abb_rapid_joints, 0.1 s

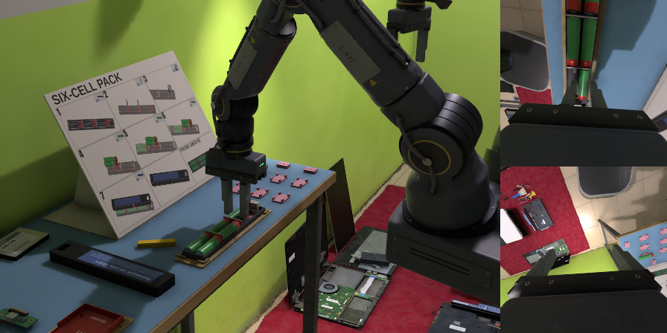R joints -7 9 5 105 -21 72 20, 393 -210 245, 0 0 -100, 0 100 0, 110. L joints 13 34 -1 107 -31 38 -64, 437 297 27, 0 -1 -100, 96 27 0, 25. Torso joints 498. Base. Camera -487 1208 637, 65 -67 -37, -72 -70 0
T_ROB_R: MoveAbsJ [-7.2,8.8,4.8,104.7,-21.4,72.2,19.6], vmax, fine, tool0;
T_ROB_R: g_MoveTo 110.0;
T_ROB_L: MoveAbsJ [12.8,34.2,-1.2,107.2,-30.6,37.5,-63.9], vmax, fine, tool0;
T_ROB_L: g_MoveTo 24.9;
Set_torso [497.7];
Set_base [0.0,0.0,0.0];

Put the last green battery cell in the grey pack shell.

! wait
